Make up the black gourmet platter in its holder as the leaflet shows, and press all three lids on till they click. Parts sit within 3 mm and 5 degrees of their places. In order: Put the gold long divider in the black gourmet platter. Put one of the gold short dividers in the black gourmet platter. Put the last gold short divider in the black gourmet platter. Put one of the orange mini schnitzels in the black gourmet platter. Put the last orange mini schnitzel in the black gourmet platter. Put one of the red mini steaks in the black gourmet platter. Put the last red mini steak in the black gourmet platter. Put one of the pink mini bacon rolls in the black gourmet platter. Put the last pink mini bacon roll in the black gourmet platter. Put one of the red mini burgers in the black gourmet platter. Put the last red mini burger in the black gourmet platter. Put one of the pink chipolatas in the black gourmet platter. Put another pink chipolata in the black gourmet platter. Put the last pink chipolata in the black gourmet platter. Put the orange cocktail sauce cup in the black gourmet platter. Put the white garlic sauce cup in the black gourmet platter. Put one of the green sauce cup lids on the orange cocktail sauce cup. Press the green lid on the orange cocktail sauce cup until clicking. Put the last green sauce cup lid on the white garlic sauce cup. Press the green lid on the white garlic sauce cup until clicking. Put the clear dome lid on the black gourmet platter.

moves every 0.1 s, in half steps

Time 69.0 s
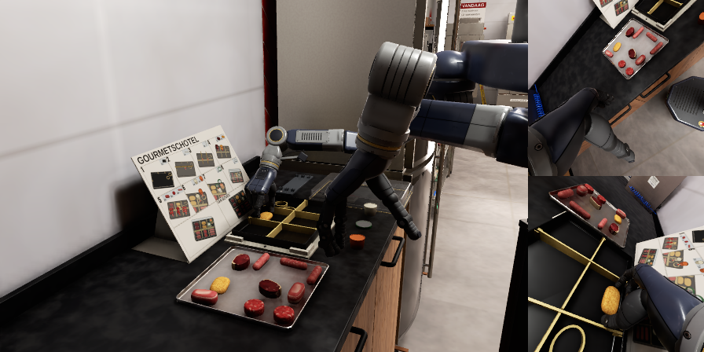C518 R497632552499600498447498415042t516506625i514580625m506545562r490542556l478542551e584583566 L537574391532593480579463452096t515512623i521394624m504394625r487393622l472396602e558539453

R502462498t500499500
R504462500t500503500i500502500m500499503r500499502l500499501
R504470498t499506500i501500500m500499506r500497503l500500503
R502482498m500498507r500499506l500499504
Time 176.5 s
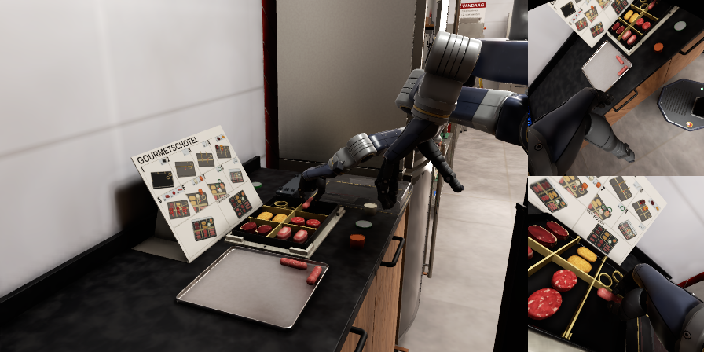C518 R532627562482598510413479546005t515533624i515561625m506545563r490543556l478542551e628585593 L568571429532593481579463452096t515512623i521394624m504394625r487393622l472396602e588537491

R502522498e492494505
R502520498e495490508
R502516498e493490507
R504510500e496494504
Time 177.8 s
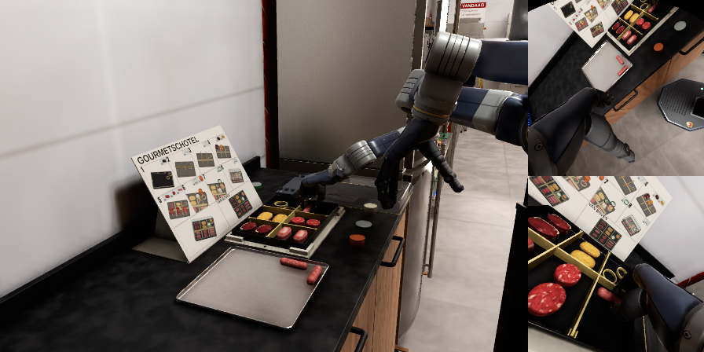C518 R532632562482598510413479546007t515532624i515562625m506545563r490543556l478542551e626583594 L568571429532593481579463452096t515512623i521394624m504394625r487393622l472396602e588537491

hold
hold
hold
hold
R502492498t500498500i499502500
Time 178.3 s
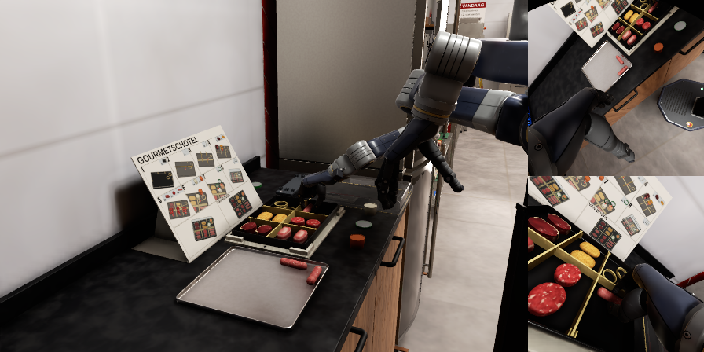C518 R532632562482598510413479546009t515531624i516564625m506545563r490543556l478542551e626583594 L568571429532593481579463452096t515512623i521394624m504394625r487393622l472396602e588537491

R502480498
R502470496500496500500t500499500
R501462490500488498500t500499500i500499500m500499503r500498502l501499502
R496468474498478496500i500499500m500500504r500499504l500499503
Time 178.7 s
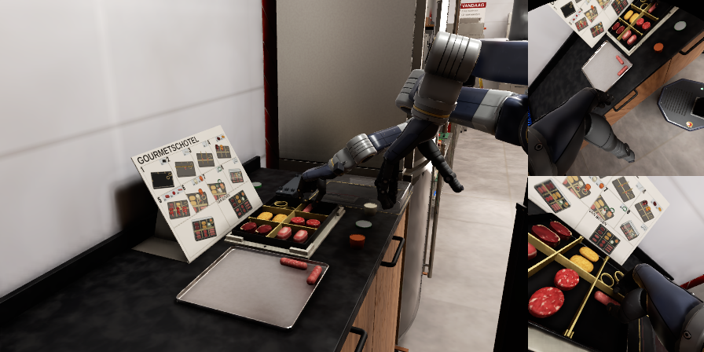C518 R532626561482598509411480542011t515529624i515565625m506544563r490543556l478542551e626580596 L568571429532593481579463452096t515512623i521394624m504394625r487393622l472396602e588537491

R488482449497468494500m500498506r500498507l501498506
R479494425497458492500m500500507l500499503e443470517
R476498408497448490500m500500505r500500504e425460517
R473498398499444490500m500501504r500500502l500500502e411460510
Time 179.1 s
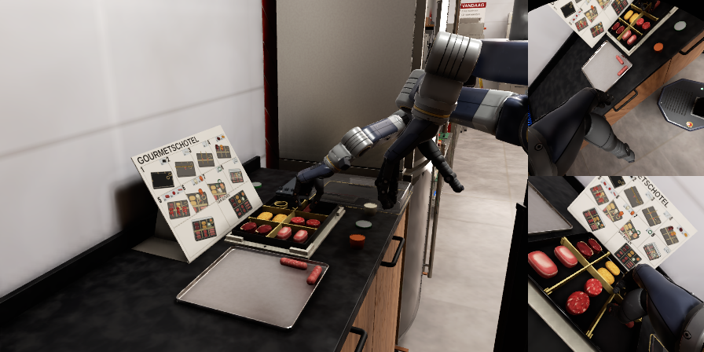C518 R527624546487599502402487512011t514528624i515565625m506543571r490541563l478540556e614573600 L568571429532593481579463452096t515512623i521394624m504394625r487393622l472396602e588537491

R473498394501444490500r500500502
R473498394501442488500m500500502r500500502
R473498394501442488500i500501500m500500502l501500501
R473498396503442490500r500499501l501500501e389448465
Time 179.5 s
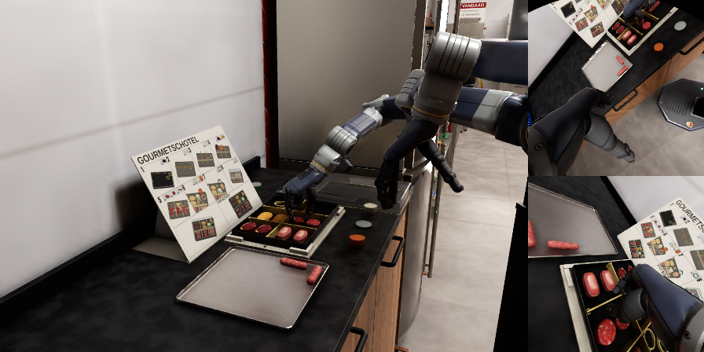C518 R521624523496600499405496469011t514528624i515565625m506543574r490541565l478540558e590563598 L568571429532593481579463452096t515512623i521394624m504394625r487393622l472396602e588537491

R473498394503442490500e387444452
R473496394505444492500i500499500l500499501e394452439
R473496396507444493500i500499500
R476498404505448494500
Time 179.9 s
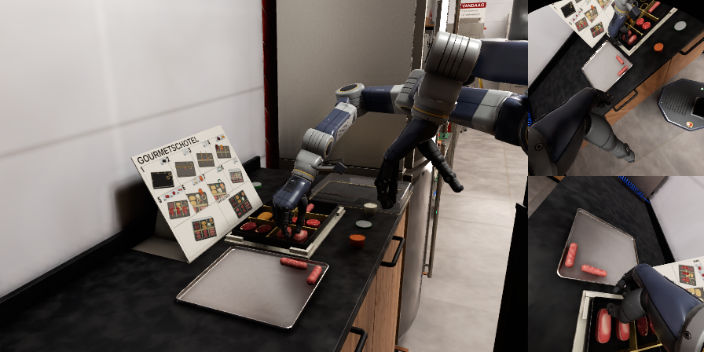C518 R514624500503600504428505431011t514528624i515566625m506543574r490540566l478539559e566553584 L568571429532593481579463452096t515512623i521394624m504394625r487393622l472396602e588537491

R481498417505456494500
R487498437506466495500
R492498459502476500500e472506458
R498500478500488500500e486498479
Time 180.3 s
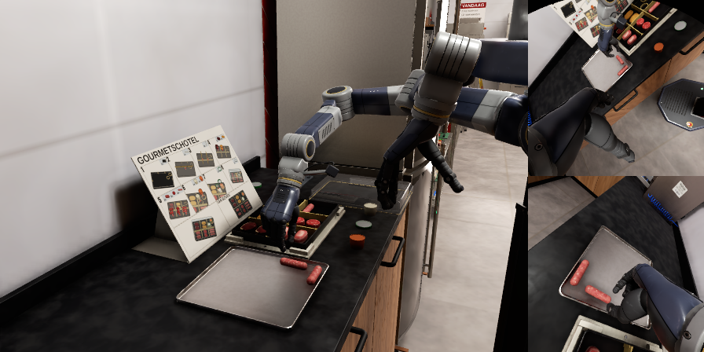C518 R510624485505599509450510414011t514528624i515565625m506543574r490540566l478539559e555553571 L568571429532593481579463452096t515512623i521394624m504394625r487393622l472396602e588537491

R501498492500496500500e493500489
R502498498
hold
hold
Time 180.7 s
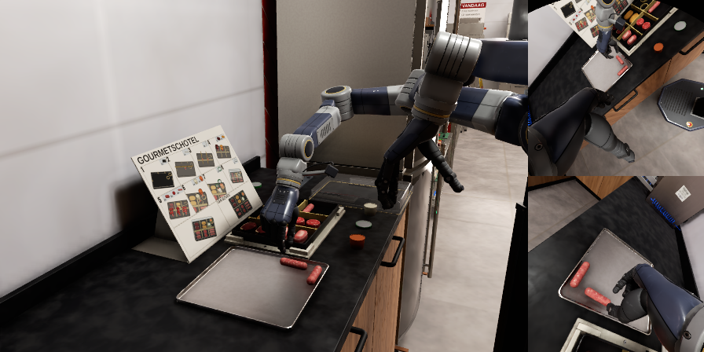C518 R510624484505599509451510413011t514528624i515565625m506543574r490540566l478539559e555553570 L568571429532593481579463452096t515512623i521394624m504394625r487393622l472396602e588537491

hold
R512514495
R519528490
R519534490
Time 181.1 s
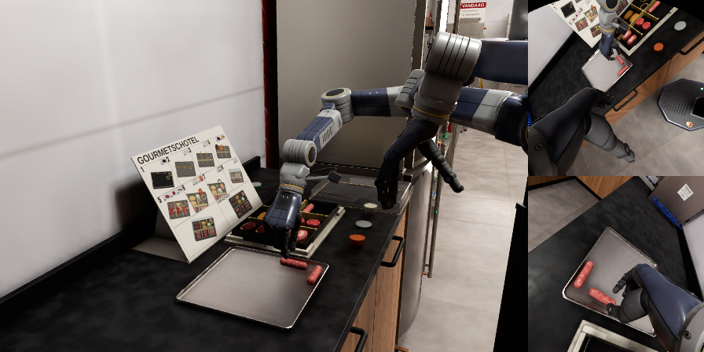C518 R512628483505599509451510413011t514528624i515565625m506543574r490540566l478539559e555555570 L568571429532593481579463452096t515512623i521394624m504394625r487393622l472396602e588537491

R517534490
R511528493
R506522497
R502512500
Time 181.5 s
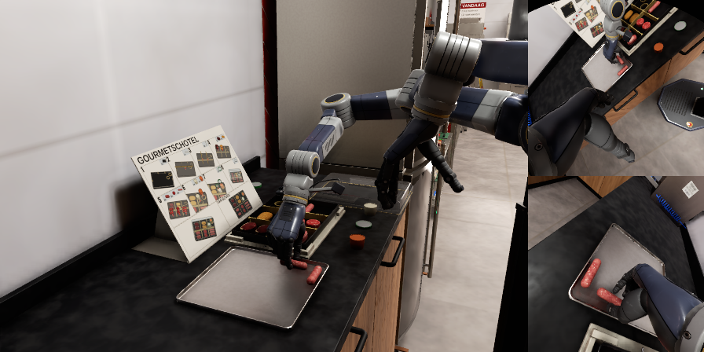C518 R514634483505599509451510413011t514528624i515565625m506543574r490540566l478539559e555559569 L568571429532593481579463452096t515512623i521394624m504394625r487393622l472396602e588537491

hold
hold
Rt500504500i500497500
Rt500505500i500496500
R502498498502500500500i500496500
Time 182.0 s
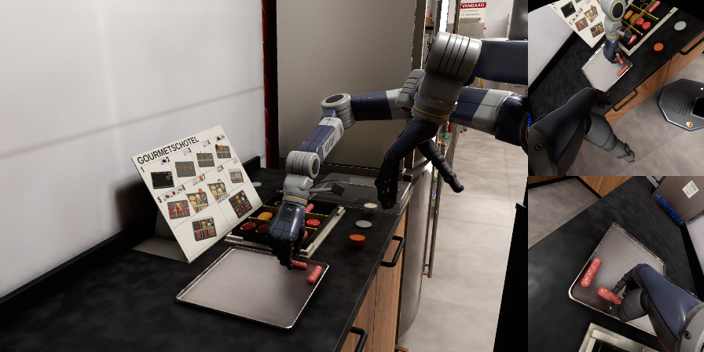C518 R514634483505599509451510413007t515532624i515563625m506543574r490540566l478539559e555559569 L568571429532593481579463452096t515512623i521394624m504394625r487393622l472396602e588537491

Rt500504500i500495500
Rt501503499i501497499
Rt501507498i501493498m500500497r500501498l501500499
R504498500t501510497i501491497r500500497l501501497
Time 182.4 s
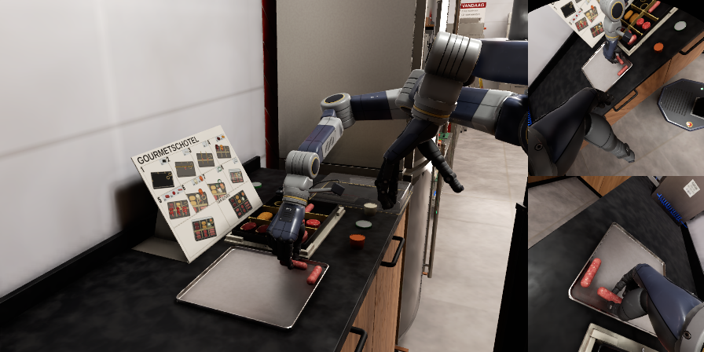C518 R514634483505599509451511413005t515533624i516561625m507544573r490540565l479539558e555559569 L568571429532593481579463452096t515512623i521394624m504394625r487393622l472396602e588537491

R504488500m500500497e498488502
R502474500t501510497i502490497m500500497r500500497l501501497
R502458500500506502500m500500497r500500497
R504450504500514500500m500500497l500500498
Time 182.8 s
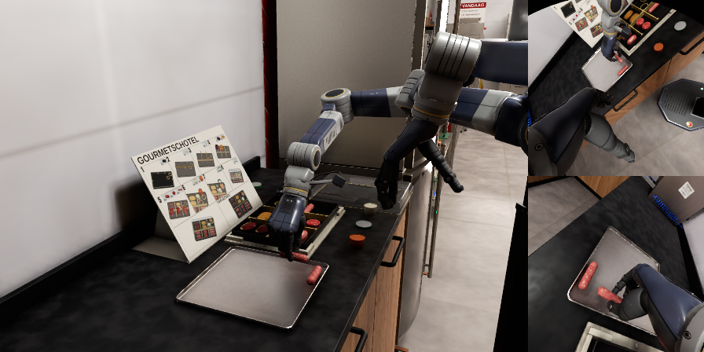C518 R514629483505599509450510414004t515533624i516561625m507544570r490540562l479540555e555555570 L568571429532593481579463452096t515512623i521394624m504394625r487393622l472396602e588537491

R510456523500524500500m500500497r500500497l500500498
R520470542500534500500e521470536
R528484566500542500500m500500497r500501497l500501498e537478553
R533494583500546500500e549490560
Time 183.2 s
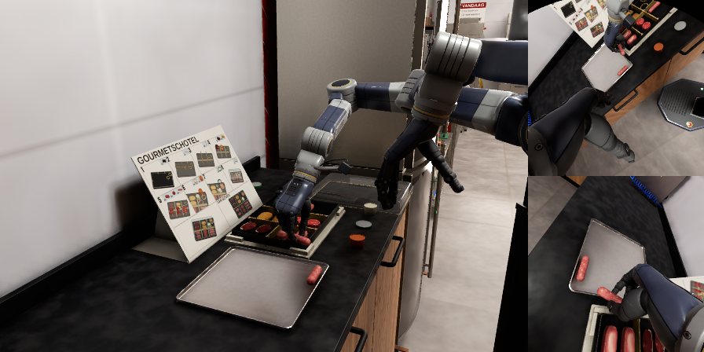C518 R519622495507599507427510433004t515534624i516561625m507544566r490540558l478541552e560549578 L568571429532593481579463452096t515512623i521394624m504394625r487393622l472396602e588537491

R538500591500550500500m500500497r500501498l500501498e560496565
R540500593500552500500
R540500595500552498500
R540498595502550498500i501490497m500501499r500501499
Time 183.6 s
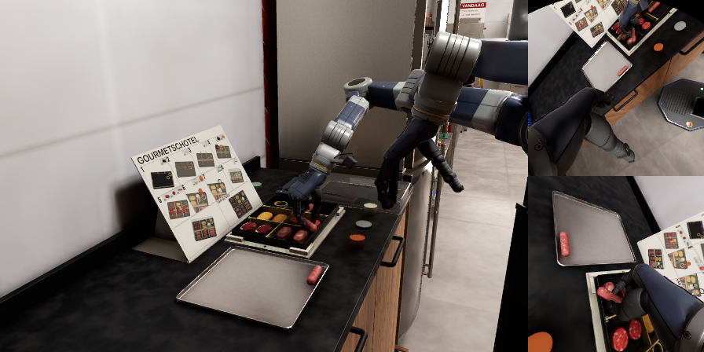C518 R526622513509600503408510462004t515534624i516561625m507544564r490541557l478541551e576550593 L568571429532593481579463452096t515512623i521394624m504394625r487393622l472396602e588537491

R540500593502550500500e576504544
R540500593502552500500e580502541
R540500595502552500500r499502499e583502535
R540500595500550498500e587498529
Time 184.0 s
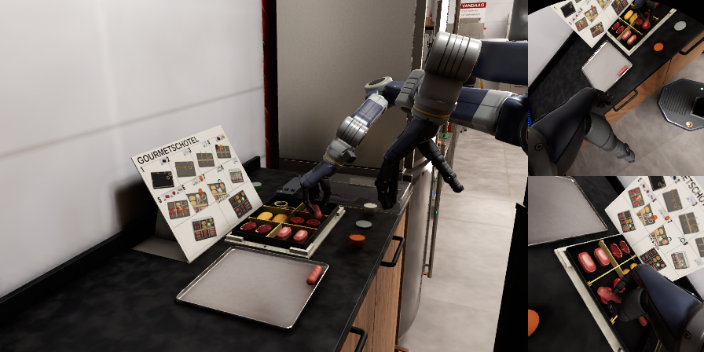C518 R536622537510600499401510505005t515534624i516561625m507545563r490543556l478542551e595551602 L568571429532593481579463452096t515512623i521394624m504394625r487393622l472396602e588537491

R536500589500548498500
R533500581502544500500
R530502564502538500500
R522504546502530500500
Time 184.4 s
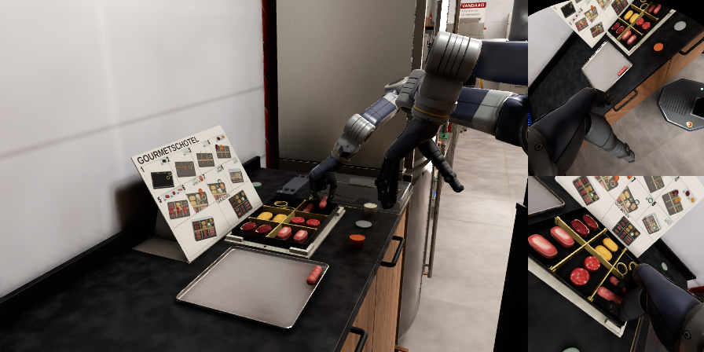C518 R543622554509600496407510536005t515534624i516561625m507545563r489543556l478542551e612552605 L568571429532593481579463452096t515512623i521394624m504394625r487393622l472396602e588537491

R512510527500522498500e516506501
R507516511500514500500e500510496
R502512504502508500500
R502502500
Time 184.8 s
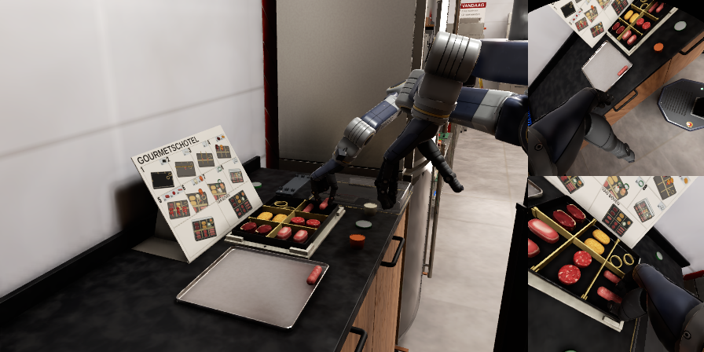C518 R544625557509599496411510545005t515534624i516561625m507545563r489543556l478542551e614554605 L568571429532593481579463452096t515512623i521394624m504394625r487393622l472396602e588537491

hold
hold
hold
hold
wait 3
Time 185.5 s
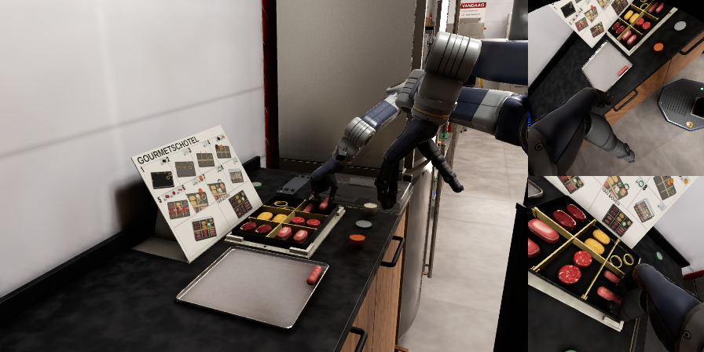C518 R544625557509599496411510545005t515534624i516561625m507545563r489543556l478542551e614554605 L568571429532593481579463452096t515512623i521394624m504394625r487393622l472396602e588537491

R502508498
R502518498
R504520498500502500500
R504520498
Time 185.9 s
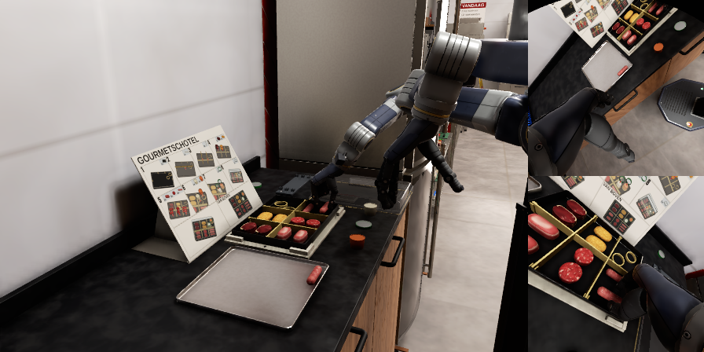C518 R544629556510599496412510545005t515534624i516561625m507545563r489543556l478542551e614556605 L568571429532593481579463452096t515512623i521394624m504394625r487393622l472396602e588537491

R502518498
R502516498
R502508498
hold
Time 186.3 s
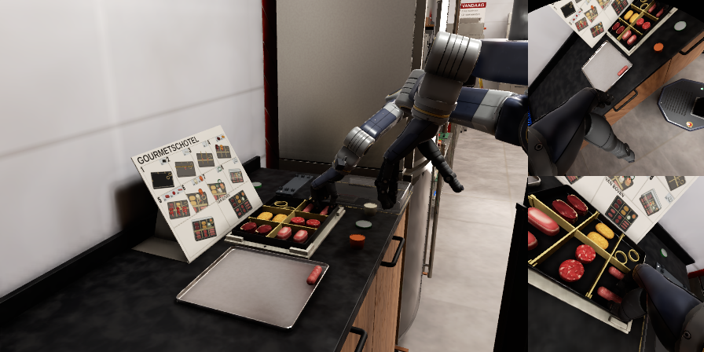C518 R544632556509599496412510546005t515534624i516561625m507545563r489543556l478542551e614559604 L568571429532593481579463452096t515512623i521394624m504394625r487393622l472396602e588537491

hold
Rt501504499i501495499
R500496498t500501500i500499500
R500486500t500498500i500501500
R502474498t500497500i500502500
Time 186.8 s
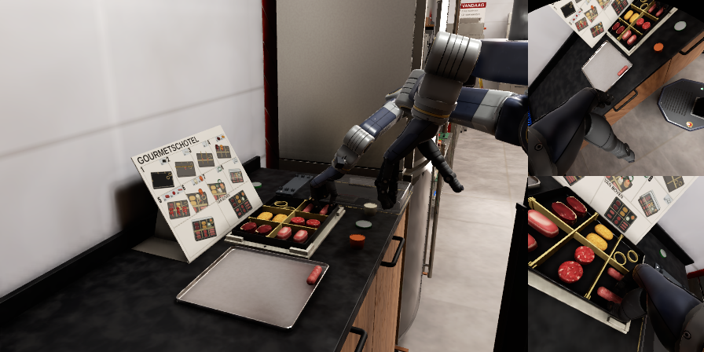C518 R544630557509599496412510546008t515532624i516563626m507545563r489543556l478542551e614558604 L568571429532593481579463452096t515512623i521394624m504394625r487393622l472396602e588537491

R501466492i500502500e492480503
R501464484e484482501
R497476462500500502500t500499500m500499504r500498504l500499503e461500495
R490490437t500498500
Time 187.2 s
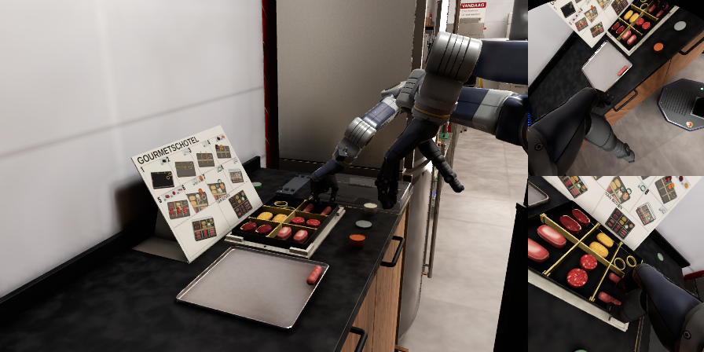C518 R543624551508600496412510546010t515530624i516565626m507544565r490542558l478541552e609555604 L568571429532593481579463452096t515512623i521394624m504394625r487393622l472396602e588537491

R486498413m500499508r500498507l501498506
R483498397502498502500r500500504e386546458
R483498393m499501504r500500504l500500503e381540442
R485498393500498502500m499500502l500500502e389538429
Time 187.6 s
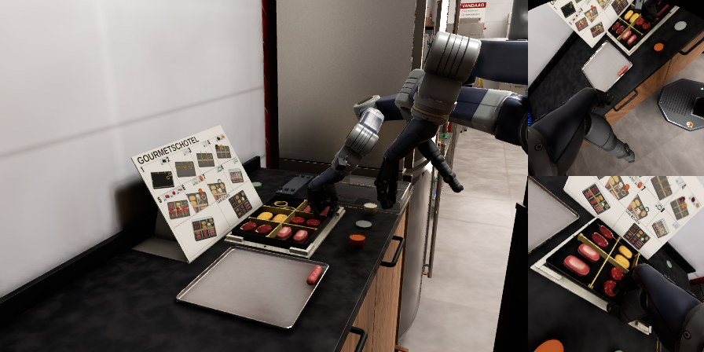C518 R538624529508600496411508545011t515528624i516565626m506544572r490541564l478540557e585565595 L568571429532593481579463452096t515512623i521394624m504394625r487393622l472396602e588537491

R487498393500498502500m500500502r500500502e399536418
R485498393502498502500m500500502e404530408
R485500393500498502500m500500502r500499501l501500501e415522401
R485500393500498502500
